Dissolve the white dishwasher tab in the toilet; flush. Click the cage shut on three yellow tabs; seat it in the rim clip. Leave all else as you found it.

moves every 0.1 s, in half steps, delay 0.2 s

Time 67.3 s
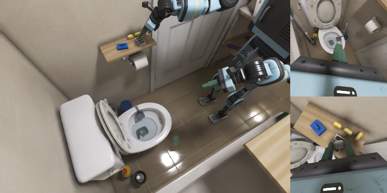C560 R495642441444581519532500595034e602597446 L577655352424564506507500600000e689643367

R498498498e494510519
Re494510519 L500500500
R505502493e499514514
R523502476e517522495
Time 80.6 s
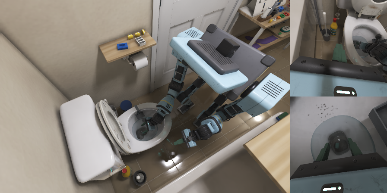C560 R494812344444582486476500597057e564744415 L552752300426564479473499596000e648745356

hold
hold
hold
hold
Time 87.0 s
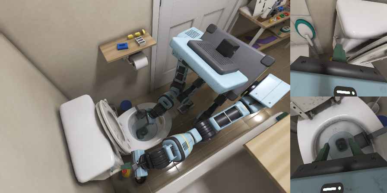C560 R494769344444582486476500597061e568744414 L474699261420558486484500599000e580691306

hold
hold
hold
hold
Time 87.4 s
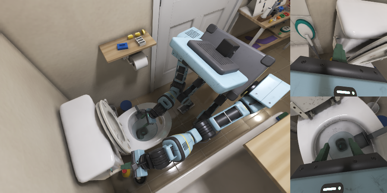C560 R494769344444582486476500597061e568744414 L474699261420558486484500599000e580691306

hold
hold
hold
hold
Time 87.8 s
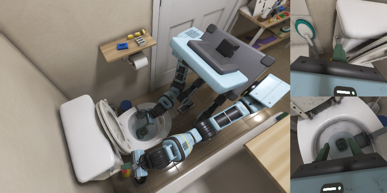C560 R494769344444582486476500597061e568744414 L474699261420558486484500599000e580691306

hold
hold
hold
hold
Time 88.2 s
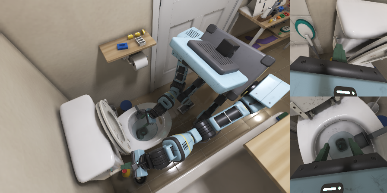C560 R494769344444582486476500597061e568744414 L474699261420558486484500599000e580691306

hold
hold
hold
hold
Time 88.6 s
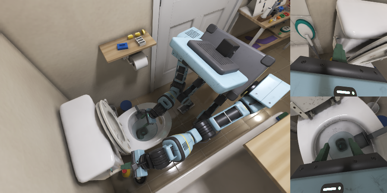C560 R494769344444582486476500597061e568744414 L474699261420558486484500599000e580691306

hold
hold
hold
hold
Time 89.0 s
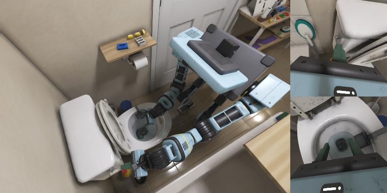C560 R494769344444582486476500597061e568744414 L474699261420558486484500599000e580691306

hold
hold
hold
hold
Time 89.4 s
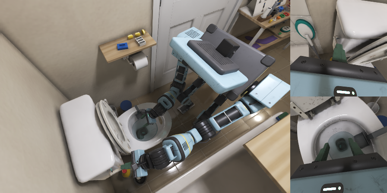C560 R494769344444582486476500597061e568744414 L474699261420558486484500599000e580691306

hold
hold
hold
hold
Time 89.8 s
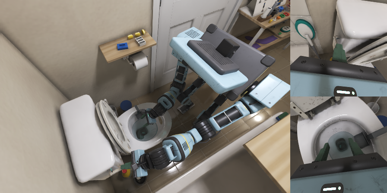C560 R494769344444582486476500597061e568744414 L474699261420558486484500599000e580691306

hold
hold
hold
hold
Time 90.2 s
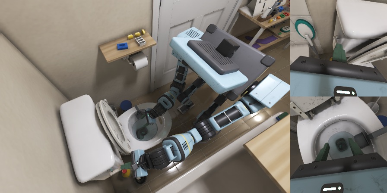C560 R494769344444582486476500597061e568744414 L474699261420558486484500599000e580691306

hold
hold
hold
hold
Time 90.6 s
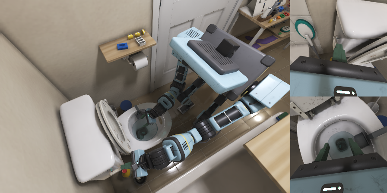C560 R494769344444582486476500597061e568744414 L474699261420558486484500599000e580691306

hold
hold
hold
hold
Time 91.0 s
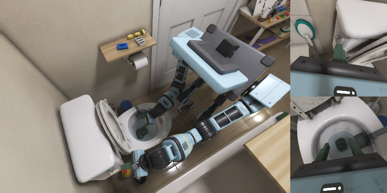C560 R494769344444582486476500597061e568744414 L474699261420558486484500599000e580691306

hold
hold
hold
hold
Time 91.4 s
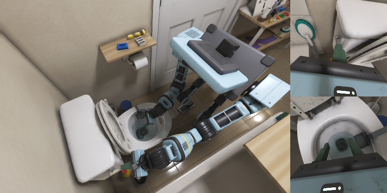C560 R494769344444582486476500597061e568744414 L474699261420558486484500599000e580691306

hold
hold
hold
hold
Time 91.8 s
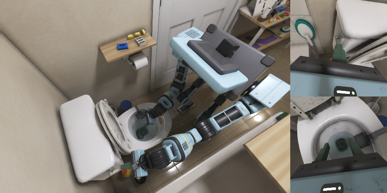C560 R494769344444582486476500597061e568744414 L474699261420558486484500599000e580691306

hold
hold
hold
hold
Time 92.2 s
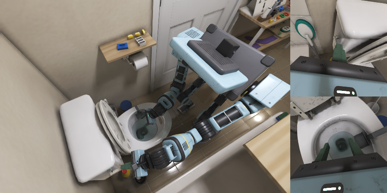C560 R494769344444582486476500597061e568744414 L474699261420558486484500599000e580691306

hold
hold
hold
hold
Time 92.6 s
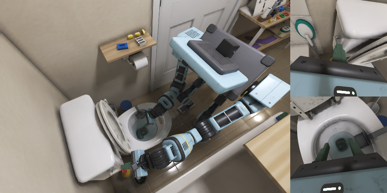C560 R494769344444582486476500597061e568744414 L474699261420558486484500599000e580691306

hold
hold
hold
hold
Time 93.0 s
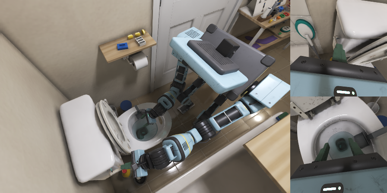C560 R494769344444582486476500597061e568744414 L474699261420558486484500599000e580691306

hold
hold
hold
hold
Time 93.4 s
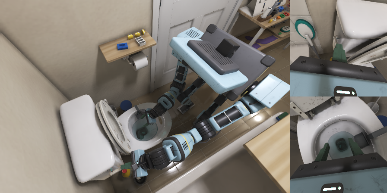C560 R494769344444582486476500597061e568744414 L474699261420558486484500599000e580691306

hold
hold
hold
hold
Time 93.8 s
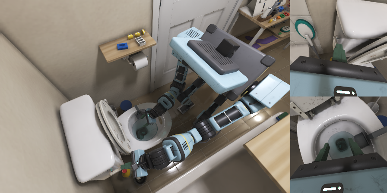C560 R494769344444582486476500597061e568744414 L474699261420558486484500599000e580691306

hold
hold
hold
hold
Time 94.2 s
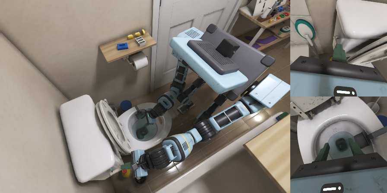C560 R494769344444582486476500597061e568744414 L474699261420558486484500599000e580691306

hold
hold
hold
hold
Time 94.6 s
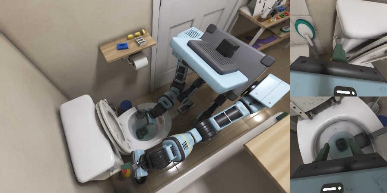C560 R494769344444582486476500597061e568744414 L474699261420558486484500599000e580691306

hold
hold
hold
hold
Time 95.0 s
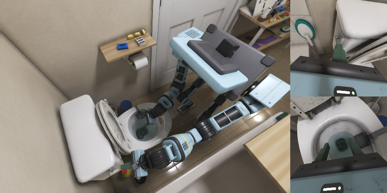C560 R494769344444582486476500597061e568744414 L474699261420558486484500599000e580691306

hold
hold
hold
hold
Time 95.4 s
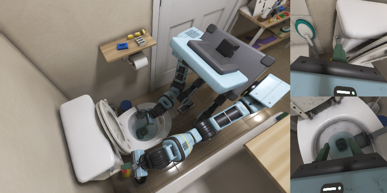C560 R494769344444582486476500597061e568744414 L474699261420558486484500599000e580691306

hold
hold
hold
hold
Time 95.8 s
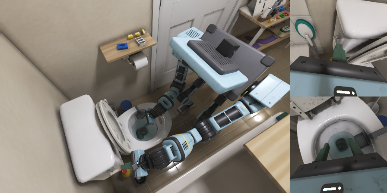C560 R494769344444582486476500597061e568744414 L474699261420558486484500599000e580691306

hold
hold
hold
hold
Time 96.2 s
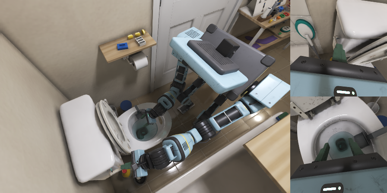C560 R494769344444582486476500597061e568744414 L474699261420558486484500599000e580691306

hold
hold
hold
hold
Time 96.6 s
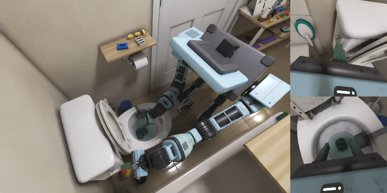C560 R494769344444582486476500597061e568744414 L474699261420558486484500599000e580691306

hold
hold
hold
hold
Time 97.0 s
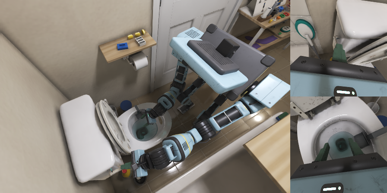C560 R494769344444582486476500597061e568744414 L474699261420558486484500599000e580691306

hold
hold
hold
hold
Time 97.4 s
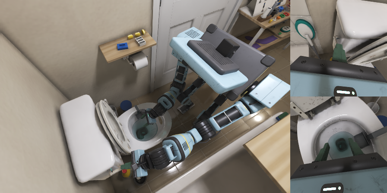C560 R494769344444582486476500597061e568744414 L474699261420558486484500599000e580691306

hold
hold
hold
hold
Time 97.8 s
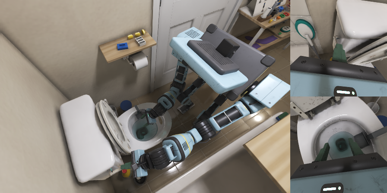C560 R494769344444582486476500597061e568744414 L474699261420558486484500599000e580691306

hold
hold
hold
hold
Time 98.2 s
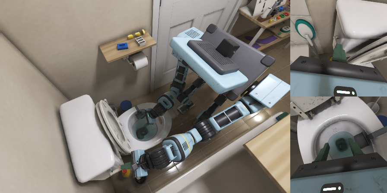C560 R494769344444582486476500597061e568744414 L474699261420558486484500599000e580691306

hold
hold
hold
hold
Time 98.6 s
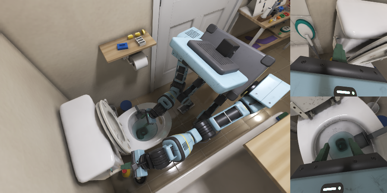C560 R494769344444582486476500597061e568744414 L474699261420558486484500599000e580691306

hold
hold
hold
hold
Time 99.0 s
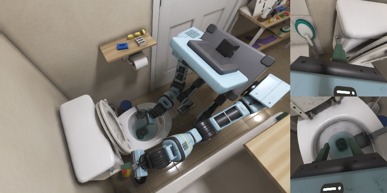C560 R494769344444582486476500597061e568744414 L474699261420558486484500599000e580691306

hold
hold
hold
hold
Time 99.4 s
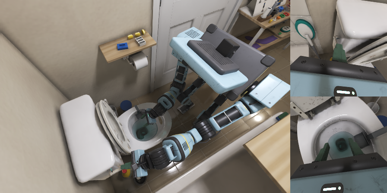C560 R494769344444582486476500597061e568744414 L474699261420558486484500599000e580691306

hold
hold
hold
hold
